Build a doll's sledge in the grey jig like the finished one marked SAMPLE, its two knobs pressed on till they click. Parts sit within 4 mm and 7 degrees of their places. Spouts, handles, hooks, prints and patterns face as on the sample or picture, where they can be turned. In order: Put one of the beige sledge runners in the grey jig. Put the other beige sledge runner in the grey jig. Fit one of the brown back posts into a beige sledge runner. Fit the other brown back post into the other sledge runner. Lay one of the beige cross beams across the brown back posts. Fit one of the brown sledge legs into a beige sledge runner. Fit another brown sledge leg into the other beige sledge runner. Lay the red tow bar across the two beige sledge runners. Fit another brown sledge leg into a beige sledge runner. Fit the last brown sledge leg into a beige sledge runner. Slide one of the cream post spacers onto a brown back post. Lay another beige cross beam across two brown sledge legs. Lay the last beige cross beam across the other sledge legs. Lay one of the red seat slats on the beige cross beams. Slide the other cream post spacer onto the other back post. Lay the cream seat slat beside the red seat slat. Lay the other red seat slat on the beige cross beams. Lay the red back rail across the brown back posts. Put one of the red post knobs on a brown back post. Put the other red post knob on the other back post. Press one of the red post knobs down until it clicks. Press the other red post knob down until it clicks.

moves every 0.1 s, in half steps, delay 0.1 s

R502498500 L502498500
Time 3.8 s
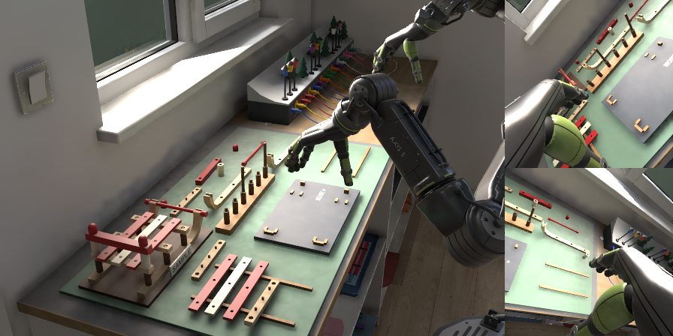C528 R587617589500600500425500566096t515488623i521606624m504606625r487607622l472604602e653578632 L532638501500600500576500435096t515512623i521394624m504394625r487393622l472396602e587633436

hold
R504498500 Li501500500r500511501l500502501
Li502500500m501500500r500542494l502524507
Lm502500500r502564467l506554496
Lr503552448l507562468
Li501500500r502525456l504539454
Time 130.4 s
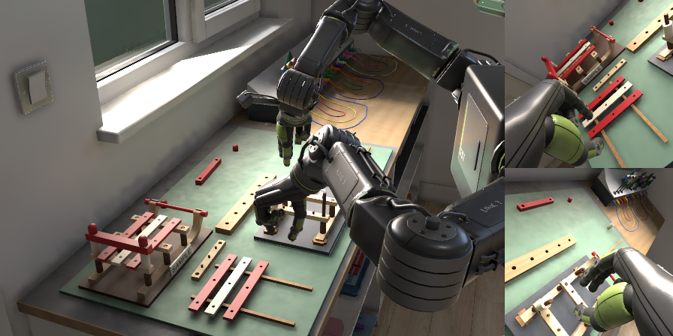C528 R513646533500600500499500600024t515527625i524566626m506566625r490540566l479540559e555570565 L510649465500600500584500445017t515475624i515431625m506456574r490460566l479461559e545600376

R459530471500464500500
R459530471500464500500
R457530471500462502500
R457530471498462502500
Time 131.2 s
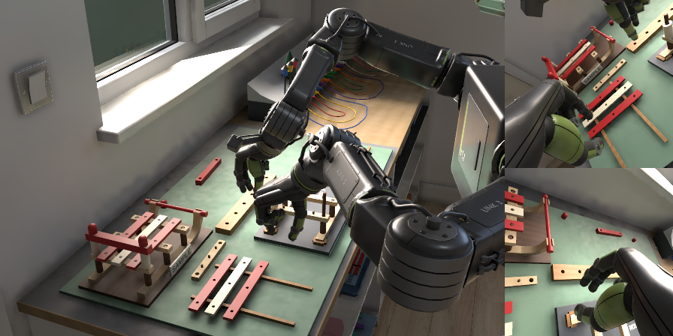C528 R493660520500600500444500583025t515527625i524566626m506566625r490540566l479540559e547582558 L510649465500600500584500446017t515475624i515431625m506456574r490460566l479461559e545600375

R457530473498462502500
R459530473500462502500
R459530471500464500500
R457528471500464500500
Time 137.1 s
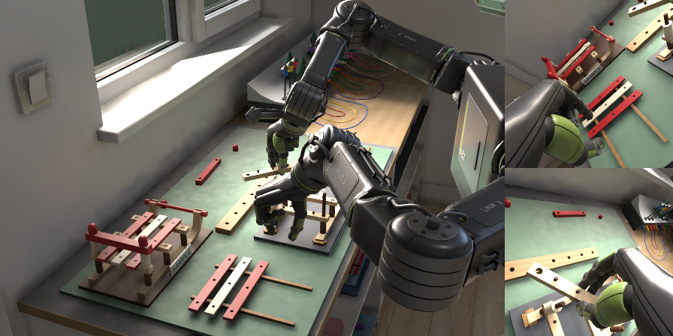C528 R512653537499600500475500597013t514532624i523560626m506560625r490542556l478542551e555580574 L510649465500600500584500446017t515475624i515431625m506456574r490460566l479461559e545600375

R555502545500538498500e522478518
R557502545500538498500
R557502543500536498500
R555504543500536500500
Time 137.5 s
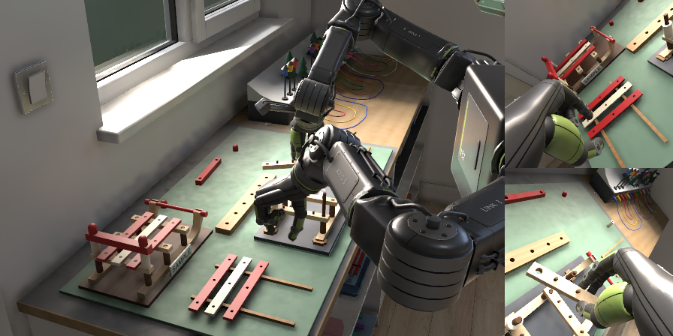C528 R525654546499600500505500600013t514532624i523560626m506560625r490542556l478542551e560578580 L510649465500600500584500445017t515475624i515431625m506456574r490460566l479461559e545600376

R555516545500538500500
R553530543500536498500
R539552533500526498500
R524568518500516500500
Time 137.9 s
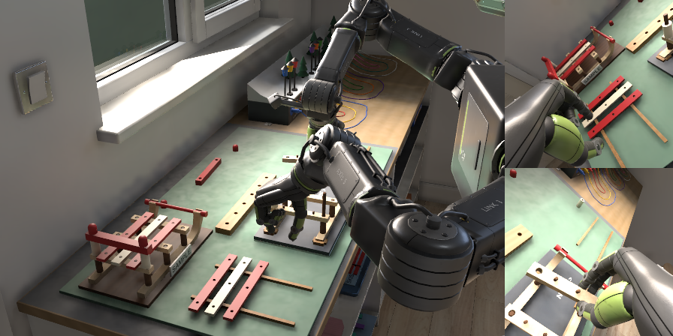C528 R537658556500600500532500595013t514532624i523560626m506560625r490542556l478542551e566581588 L510649465500600500584500445017t515475624i515431625m506456574r490460566l479461559e545600375

R512560508500508500500e488530500
R506540502e488516494
R502518498
hold
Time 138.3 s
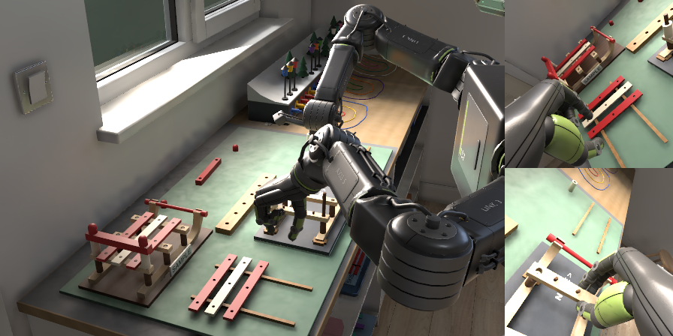C528 R540670558500600500539500592013t514532624i523560626m506560625r490542556l478542551e564587589 L510649465500600500584500446017t515475624i515431625m506456574r490460566l479461559e545600376

R502498500
hold
hold
R500500500502502502500
hold
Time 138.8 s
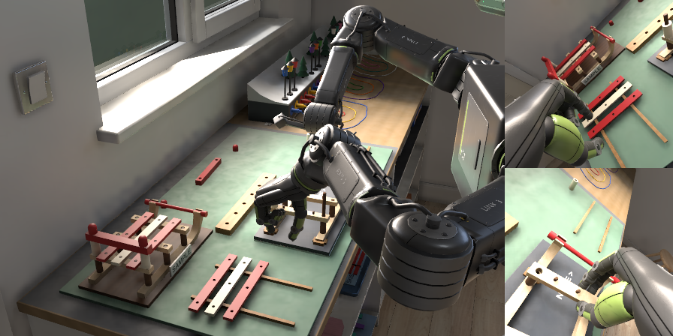C528 R540671558500600500540500592013t514532624i523560626m506560625r490542556l478542551e564587589 L510649465500600500584500445017t515475624i515431625m506456574r490460566l479461559e545600376

R502500500502502502500
R502500500502502504500
R502500500502502504500
R502500498
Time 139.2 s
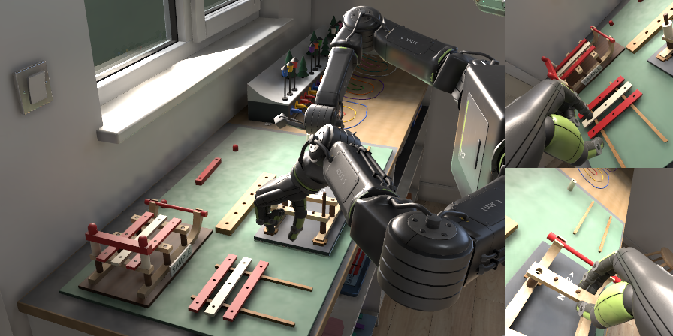C528 R540672558497600502541499591013t514532624i523560626m506560625r490542556l478542551e564588589 L510649465500600500584500446017t515475624i515431625m506456574r490460566l479461559e545600376

R502502498500502502500
R502504500
R502506500
R502506500
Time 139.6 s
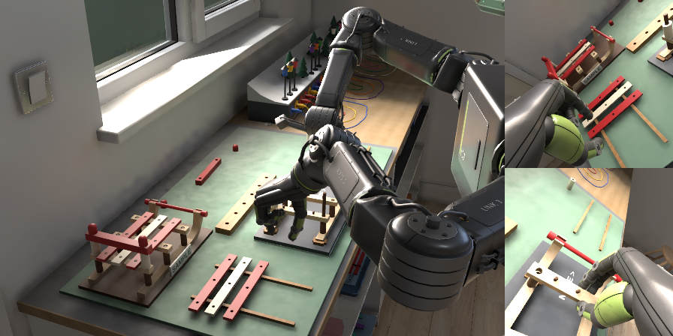C528 R540673558496600502542499591013t514532624i523559626m506560625r490542556l478542551e563588589 L510649465500600500584500446017t515475624i515431625m506456574r490460566l479461559e545600376

R502510500
R502510500
R502506500
hold
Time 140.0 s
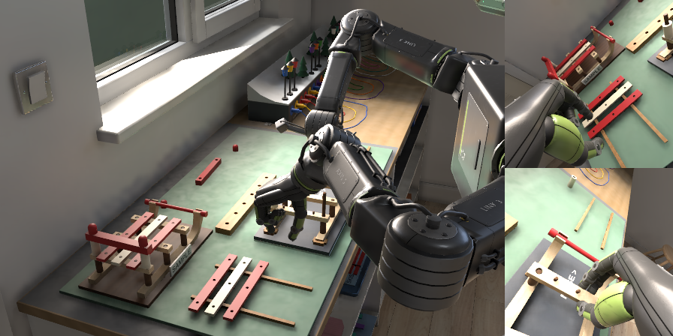C528 R540675558496600502542499591013t514532624i523559626m506560625r490542556l478542551e563589588 L510649465500600500584500446017t515475624i515431625m506456574r490460566l479461559e545600376

hold
Rt501509498i499495499m500496499 L488510504500498500500
Rt499500500i500499500m500499500 L470526509500496500500
Rt500498500i500502500m500502500 L454542517500494500500
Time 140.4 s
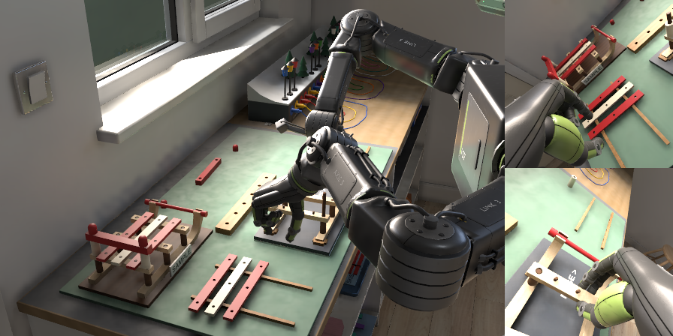C528 R540675558496600502542499591014t514531625i523560626m506560625r490542556l478542551e563590588 L508651466500600500584500446017t515475624i515431625m506456574r490460566l479461559e545601376

R500496500t500496500i500504500m500504500 L440552521500492500500
R500480502t500495499i500508499m500507499r500499502l500499501 L431560525500490500500
R502460510t501500500i500503500m500502500r500498503l500500502 L427564525500490502500
R503456538t501497500i500505500m500504500r500499506l501498505 L425566524500490502500e469532553
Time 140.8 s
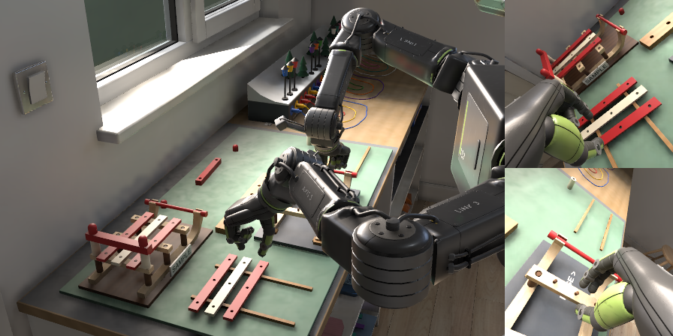C528 R540672559496600502542500591023t514527624i523565625m506566625r490541557l478541552e563589589 L494663471501600500588499452017t515475624i515431625m506456574r490460566l479461559e539607384

R503464568r500499504l501499503 L425564524500490502500e471528555
R502484592t500498500l501497504 L431558525500490502500
R500504606500498498500r500500502l501499503e565508551 L442552521500492502500
R500514608r500500502e561518545 L458540513
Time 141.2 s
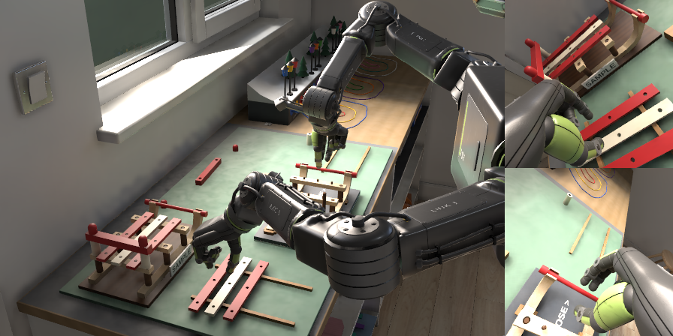C528 R540667575497600502542500591028t515525625i523568626m506568625r490540562l479539556e575586598 L478677476501600499591499458017t515475624i515431625m506456574r490460566l479461559e532614396

R500514606r500500502e567534547 L476530506500496502500
R500514606r500500502l500500501e565540541 L490516502
R500514608500500500500r500500502l500500501e559540533
R500514608l500500501e555540527
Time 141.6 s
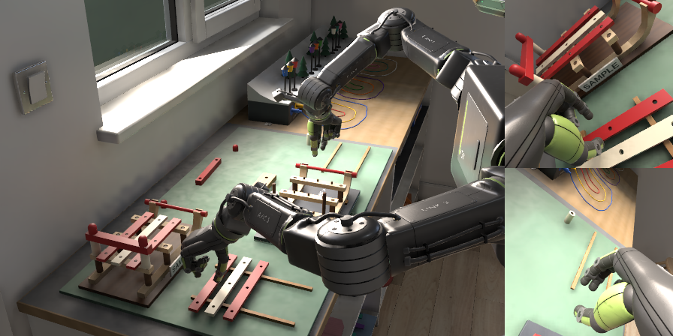C528 R540671599498600501541500591028t515525625i523569626m506568625r490540565l479539558e590593608 L473683478500600499592499460017t515475624i515431625m506456574r490460566l479461559e531617402

R500514608502498498500e544534519
R498514606502498498500e532530513
R498512604e524524508
R500514606500500500500e520520506
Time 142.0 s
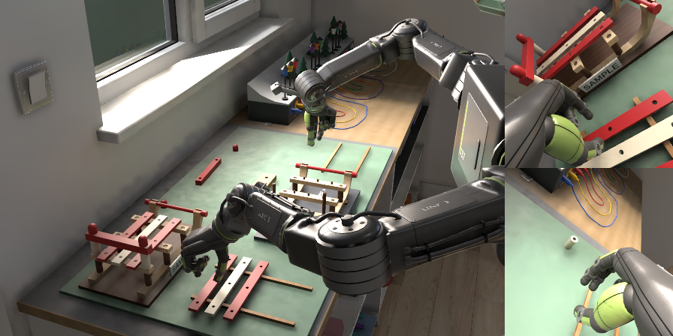C528 R541675623499600500540500591028t515525625i523569626m506568625r490540566l479539559e600600613 L473683478500600499592500460017t515475624i515431625m506456574r490460566l479461559e531617402

R498514606e506512502
R498512598e498516502
R496510582502498500500e492512498
R499514558
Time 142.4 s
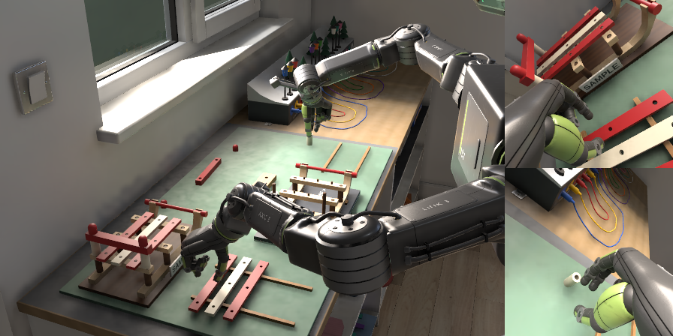C528 R541678646500600500540500591028t515525625i523569626m506568625r490540566l479539559e603604613 L473683478500600499592500460017t515475624i515431625m506456574r490460566l479461559e531617402

R497512532
R500506512
hold
hold
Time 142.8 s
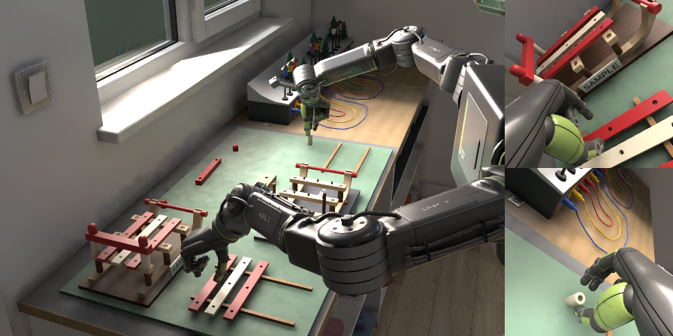C528 R541680653500600500540500592028t515525625i523569626m506568625r490540566l479539559e601605613 L473683478500600499592500460017t515475624i515431625m506456574r490460566l479461559e531617402

hold
R500498498
L502504498
L502512496502500500500
L502516494
L500516494
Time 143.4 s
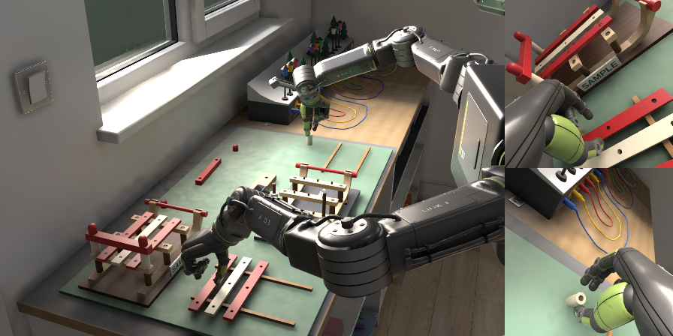C528 R541681653500600500540500592028t515525625i523569626m506568625r490540566l479539559e601605613 L473685478500600500592500460017t515475624i515431625m506456574r490460566l479461559e531618401

L500514498
L502512500
L502508498
R502496498
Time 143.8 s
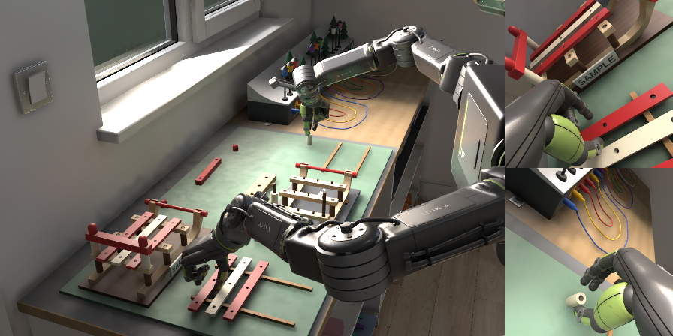C528 R541681653500600500540500592028t515525625i523569626m506568625r490540566l479539559e601605613 L473688478500600500592500460017t515475624i515431625m506456574r490460566l479461559e531620402

L504500498t500496500i500504500
L508498496
L508498494t500496500i500504500
Lt500496500i500504500
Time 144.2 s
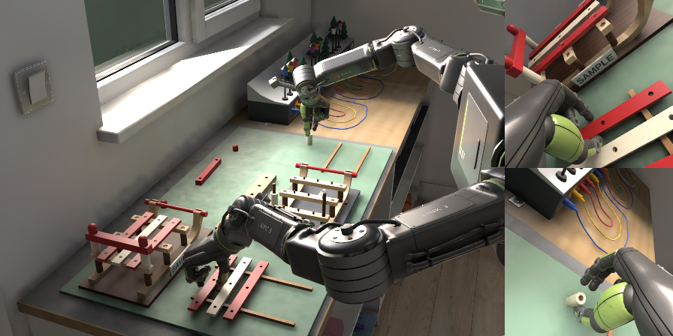C528 R541681653500600500540500592028t515525625i523569626m506568625r490540566l479539559e601605613 L474689478500600500592500460012t515472624i515434625m506456574r490460566l479461559e531621401

Li500504500
Lt500497500i500504500
Lt500501500i500501500
Lt500496499i500505499r500500499
Lt501491497i501509497m500500497r500500497l500499498
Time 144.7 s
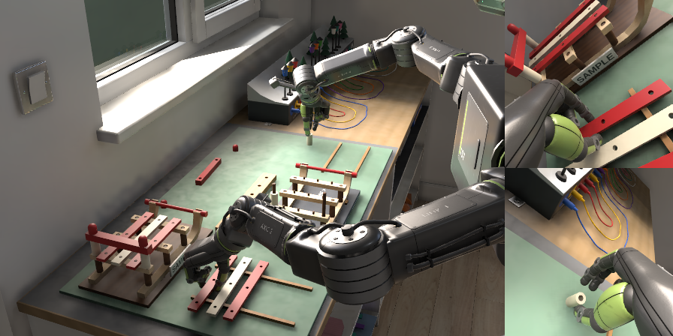C528 R541681653500600500540500592028t515525625i523569626m506568625r490540566l479539559e601605613 L474689477500600500592500460009t515470624i515437626m506456574r490460566l479461559e531621401

Lt501489497i502511497l501500497
L502490500m500500497r500500497l501499497
L502474500t501489497i502510497m500500497r500500497l501499498
L502456498m500500497r500500497l500500498
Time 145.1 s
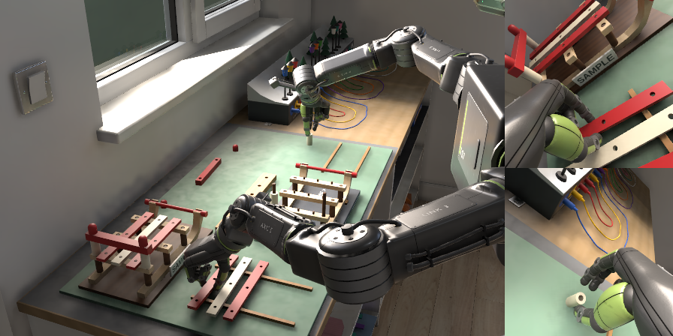C528 R541681653500600501540500592028t515525625i523569626m506568625r490540566l479539559e601605613 L474687478500600500592500460007t515469624i516439625m506456571r490460563l479460556e531620401

L502440498m500500497r500500497l500500498
L502432498m500500497r500500497l500500498
L502434498e500464492
L500444498m500500497r500499497l500499498e498466498
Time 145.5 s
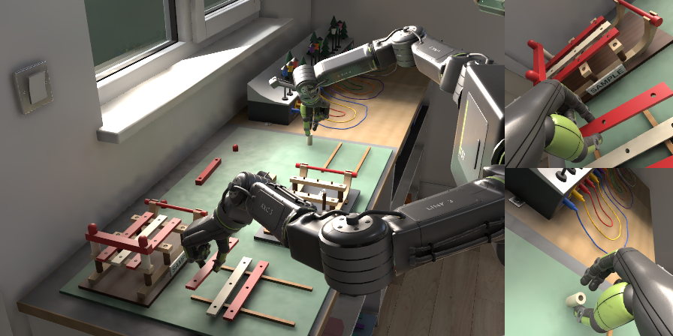C528 R541681653500600500540500592028t515525625i523569626m506568625r490540566l479539559e601605613 L474675477500600500592500460007t515469624i516439625m506456567r490460559l479460554e531615399

L500460498
L502476498m500500497l500499498
hold
L502496498m500499498r499499499l500499499
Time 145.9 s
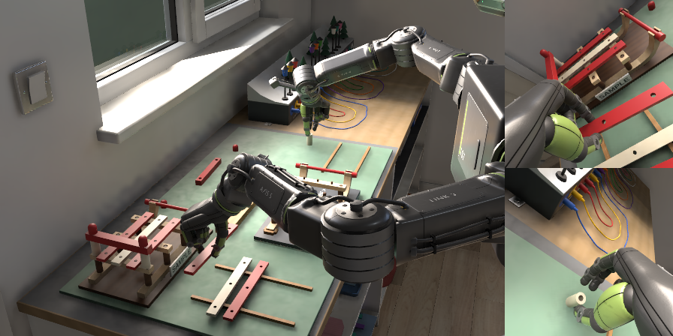C528 R541681653500600500540500592028t515525625i523569626m506568625r490540566l479539559e601605613 L474667477500600500592500460007t515469624i516439625m507456564r491459557l478459552e531610398

hold
hold
L502480498r500498499
L504460500502500500500
L514440510
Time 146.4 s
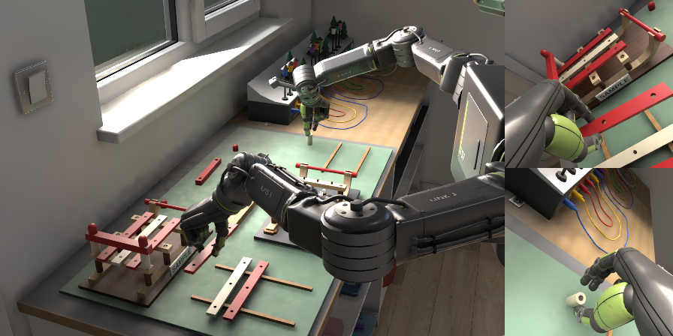C528 R541681653500600500540500592028t515525625i523569626m506568625r490540566l479539559e601605613 L474666477500600500592500460007t515469624i516439625m507455563r490458556l478458551e531609398

L526432523
L545444541e494466520
L565464557502500500500
L573482566
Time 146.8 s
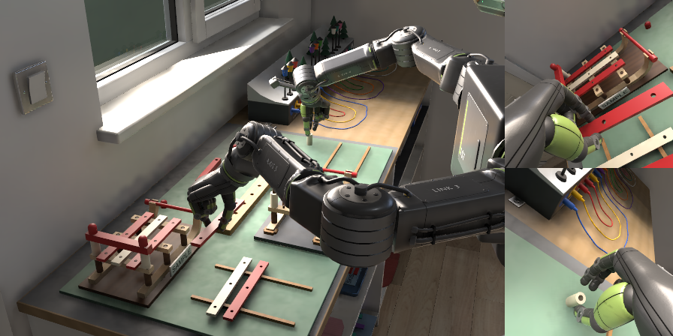C528 R541681653500600501540500592028t515525625i523569626m506568625r490540566l479539559e601605613 L480653483500600501592500460007t515469624i516439625m507455563r490457556l478458551e531603400

L575496568502498498500
L575500568
L577500568e487492558
L577500568502498500500e489490564
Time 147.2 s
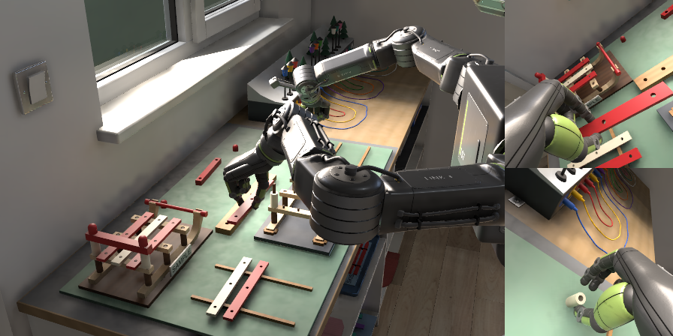C528 R541681653500600500540500592028t515525625i523569626m506568625r490540566l479539559e601605613 L496652498500600502592500461007t515469624i516439625m507455563r490457556l478458551e528601409

L577500568
L577502568
L575500568502500498500
L575500568
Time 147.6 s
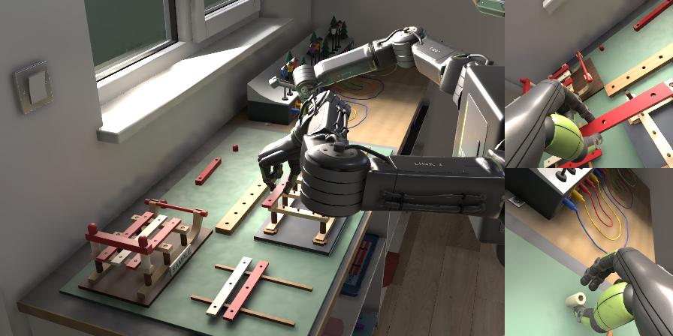C528 R541681653500600500540500592028t515525625i523569626m506568625r490540566l479539559e601606613 L513652513500600503593501462007t515469624i516439625m507455563r490457556l478458551e526600424

L575504566502500500500
L573520564502498500500
L565538555e510542576
L545554537e511566552
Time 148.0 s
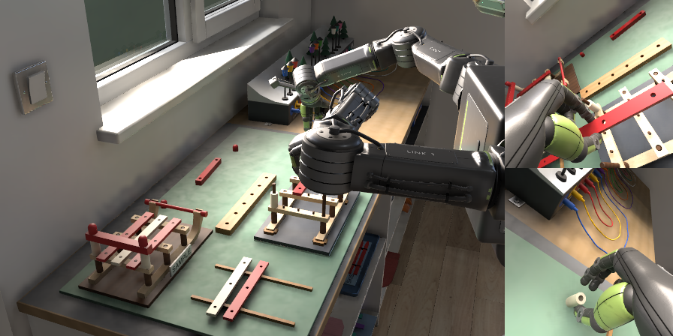C528 R541681653500600501540500592028t515525625i523569626m506568625r490540566l479539559e601606613 L529655527500600504593501463007t515469624i516439625m507455563r490457556l478458551e527602442

L526562521e511574532
L512554506t502489497e510574512
L504536500e508558502
L502518496e506532502
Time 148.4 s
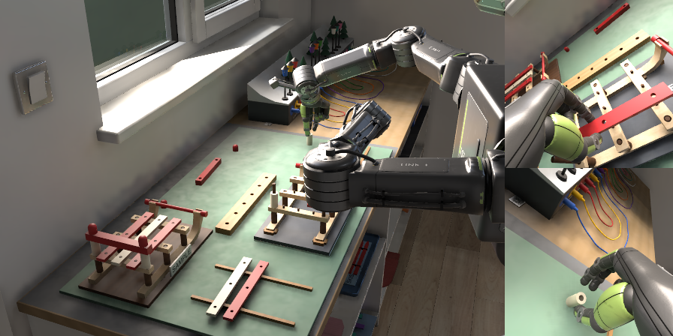C528 R541681653500600501540500592028t515525625i523569626m506568625r490540566l479539559e601605613 L536667534501600504593501463007t515469624i516439625m507455563r490457556l478458551e530617450

hold
hold
hold
L500498498
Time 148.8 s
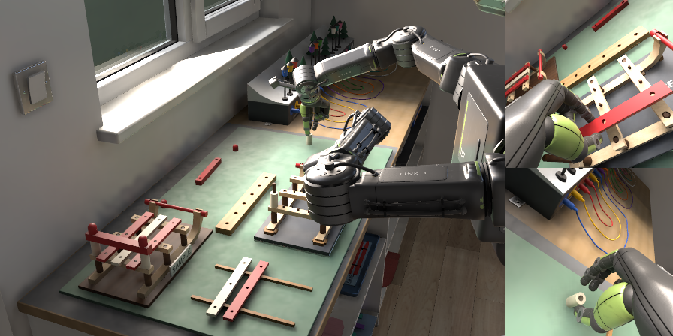C528 R541680653500600500540500592028t515525625i523569626m506568625r490540566l479539559e601605613 L536669533501600504593501463007t516469624i516439625m507455563r490457556l478458551e530621449

hold
hold
L500500498500502500500
L500502498
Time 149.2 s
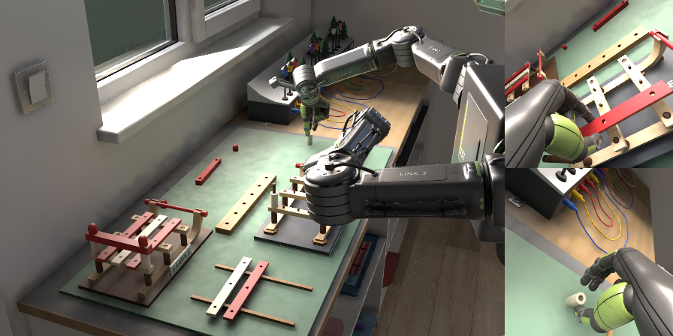C528 R541681653500600500540500592028t515525625i523569626m506568625r490540566l479539559e601605613 L536670533501600504593501463007t516469624i516439625m507455563r490457556l478458551e530621449

L500504498500502502500
L502504498500502502500
L502504498
L502506498
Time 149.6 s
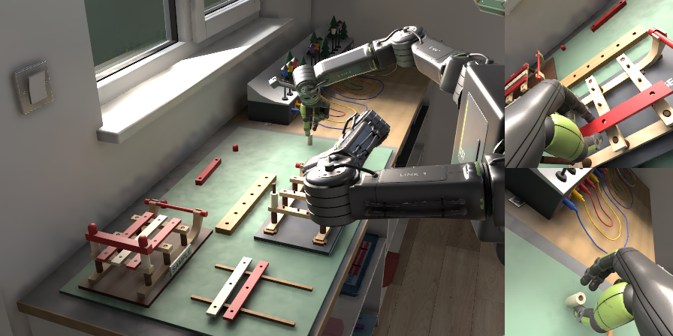C528 R541681653500600500540500592028t515525625i523569626m506568625r490540566l479539559e601605613 L536671533500600504592502462007t516469624i516439625m507455563r490457556l478458551e530622449

L502508498e504516502
L500506498e504520500
L500502498
hold
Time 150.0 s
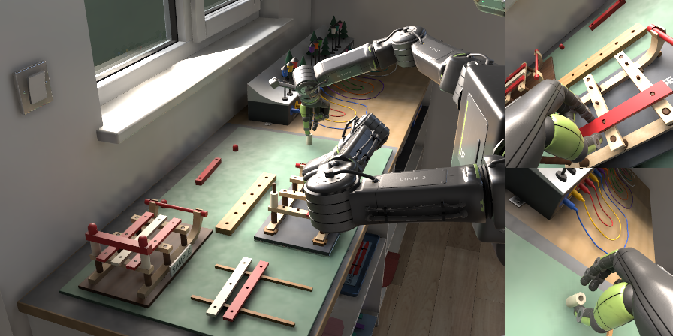C528 R541681653500600500540500592028t515525625i523569626m506568625r490540566l479539559e601605613 L536673534500600504592502461007t516469624i516439625m507455563r490457556l478458551e531625449

hold
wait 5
R500508496498500500500 Lt501495499i500505499
R500520496t500506500i500494500m500496501 Lt500499500i500501500
R502524496 Lt500502500i500498500
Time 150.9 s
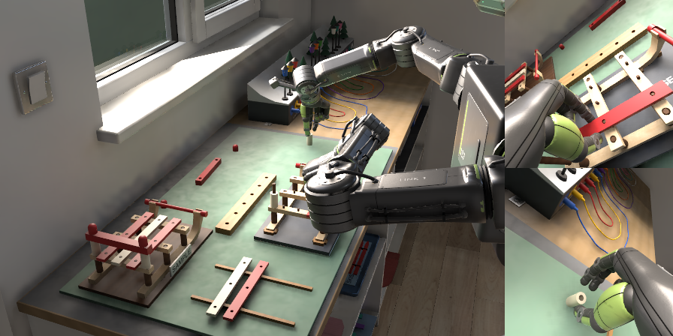C528 R541681653500600500540500592028t515525625i523569626m506568625r490540566l479539559e600606613 L536673534500600504592502462008t516469624i516439625m507455563r490457556l478458551e531625449

R502520498t500506500i500493500m500495500 L500496496t500504500i500496500
R502510498t500505500i500493500m500494500 L502482496
Rt500505500i500493500m500494500 L502460498
R502496498t500505500i500493500m500494500 L502438498i500498500m500501505r500502504l501502503
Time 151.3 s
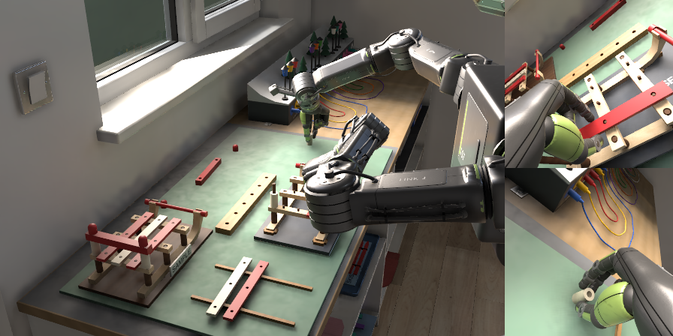C528 R541686653500600500540500592015t515532625i523561626m506563626r490540566l479539559e599607612 L536671533500600504592502462013t516473624i516435626m507455563r490457556l478458551e531624449

Rt500502499i500497499m500498499 L496422492m500502507l500501502e490442498
Rt501506498i499497498m500497498 L481422476t499500500i499499500m500501508r500502507l501502505e485428476
R502494498t501511496i499496497m500496497r500500497l500500498 L463434457t499502500i499498500m500500505r500500504l500501503e485444456
R500478492t501514496i499494498m500495498l501500497 L449472439m500500505r500500503e487482436
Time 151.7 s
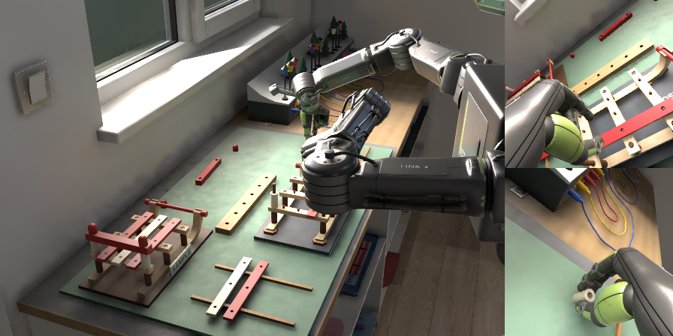C528 R541686653500600499540501592011t515533625i524557626m506560626r490540566l479539559e599607612 L534656531500600504592502462014t516473624i516433626m507457569r490459560l478460554e528613447

R500462484500498500500t501512496 L439510429498500500500m500500502r500500502l500500502e490506422
R501460458500492500500r500500497l501501497 L438532427m500500502r500500502e496518422
R501466430502488500500m499494498 L442538427498502500500r500500502e500518420
R500470412502486500500m499493497r500500497l500500498 L442538427r500500502l500500502
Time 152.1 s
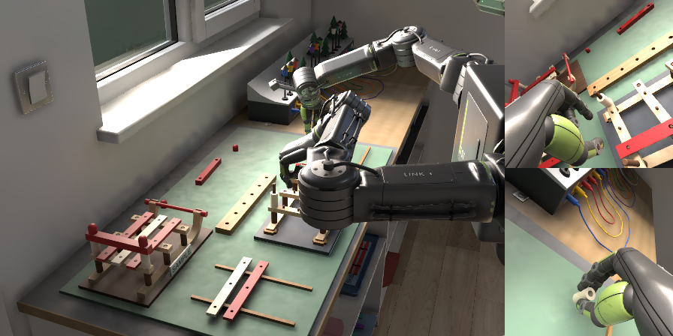C528 R540680648500600499537500593009t515535624i524557626m507560626r490540562l479539556e602605613 L521656517500600503592501462016t515475624i515431626m507457573r490459564l478460557e526612430

R500474402500484500500r500500497l500500498 L439540429
R500472398498482500500 L437538429m499500501r500501501
R500474398498482500500 L437540429498500502500
R498476398500484500500r499501498l500501498e484486496 L439538429m500500501
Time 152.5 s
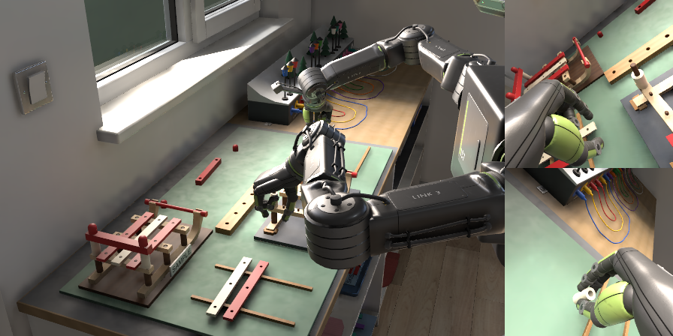C528 R540675628500600500526500597008t515535624i524557626m506559625r491540559l479540553e606604614 L507665502500600503592501461017t515475624i515431626m507457574r490459566l478460559e528617413

R498476398500484500500 L441538429498500500500
R500474398500484500500 L441538429e517506454
R500476396498482500500 L441538431e517504458
R498476398498482498500r500502499l500501499 L447534437500500502500
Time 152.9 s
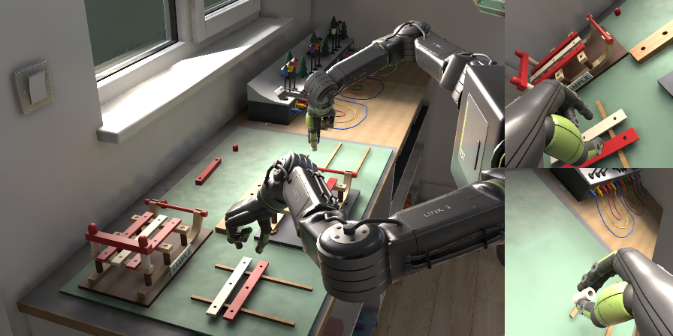C528 R539670605499600501513499599008t515535624i524557626m506559625r490541557l479541552e601601613 L493674487500600501592500460016t515475624i515431626m507457574r490460566l478460559e531620400

R498476398500484498500 L455530445498500502500
R500476398500484500500 L469524461
R500476398498482500500 L482520478
R500474398498482500500e433468461 L494510490
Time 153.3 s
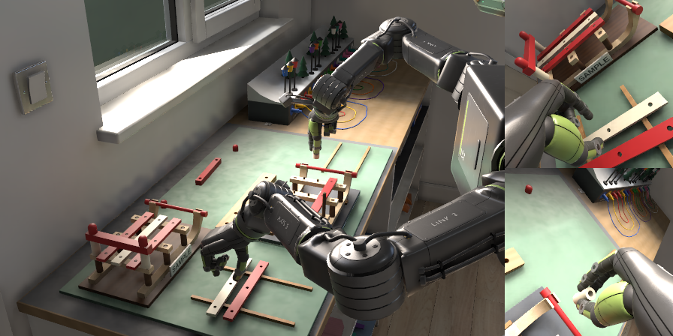C528 R538665583500600501500499600008t515535624i524557626m506559625r490542556l478541551e589598609 L482681476500600500592500460017t515475624i515431626m507457574r490460566l478460559e534622395

R498474396498482500500e425444444
R500476398500484500500e427440438
R500476398500484500500e431442431
R500476398500482498500e436448423
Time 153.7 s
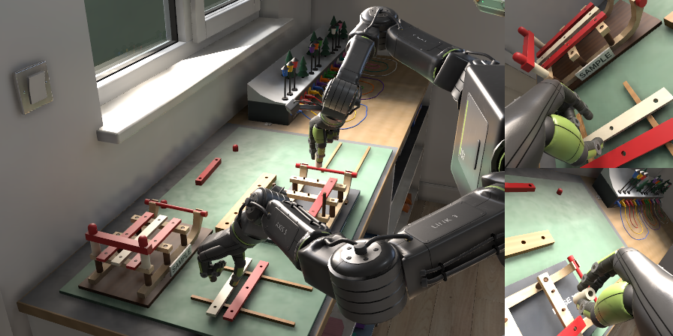C528 R537659560499600500487500599008t515535624i524557626m506559625r490543556l478542551e574588598 L481683475500600500592500460017t515475624i515431626m507457574r490460566l478460559e534622394

R500474398498482498500e444448415
R500474400498484500500e452450413
R500476402500484500500e458462417 L502498500
R500478410500484500500e468472421
